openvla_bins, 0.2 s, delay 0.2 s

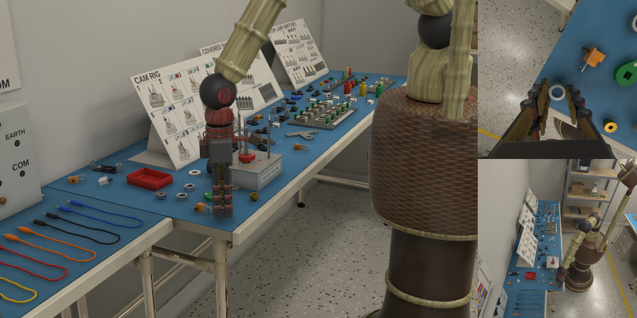R -39 111 1335, 3 93 36, -8 -35 93, 26. Base. Camera 615, -2 -93 -35

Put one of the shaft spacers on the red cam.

133 89 142 128 128 128 34 128 128 128
